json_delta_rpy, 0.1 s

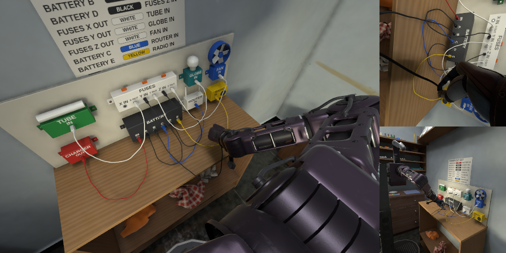R 367 -403 933, 19 -70 -69, 89 42 -17, 0, tips 6 31 103, 13 48 105, 5 38 53, -8 35 48, -18 34 43. Base. Head -37 50. Camera 111 -50 1500, 51 -38 -77, -60 -80 0

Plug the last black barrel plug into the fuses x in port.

{"arm": {"position": {"x": 4.2, "y": 23.7, "z": 7.4}, "rotation": {"roll": -0.8, "pitch": 1.1, "yaw": 4.9}, "grip": 0.01, "thumb": {"thumb_x": -1.5, "thumb_y": -0.2, "thumb_z": -0.3}, "ring": {"ring_x": -0.9, "ring_y": 1.5, "ring_z": -1.5}, "little": {"little_x": -0.5, "little_y": 1.6, "little_z": -0.4}}}
